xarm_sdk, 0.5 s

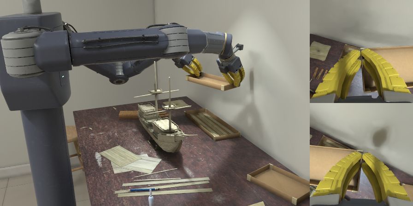R 813 198 276, 43 40 -81, 54 -83 -13, 0. L 685 411 281, 66 30 -69, 51 -85 12, 0. Camera 314 -1202 666, 8 95 -31, 99 -10 -4
right.set_servo_cartesian([812.5, 198.0, 275.9, -170.6, -34.9, 27.5])
right.set_gripper_position(0)
left.set_servo_cartesian([684.9, 410.8, 281.4, 170.4, -45.8, 37.8])
left.set_gripper_position(0)

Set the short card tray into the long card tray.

right.set_servo_cartesian([813.8, 197.4, 275.9, -170.6, -34.9, 27.5])
right.set_gripper_position(155)
left.set_servo_cartesian([684.8, 410.9, 281.6, 170.3, -45.8, 37.8])
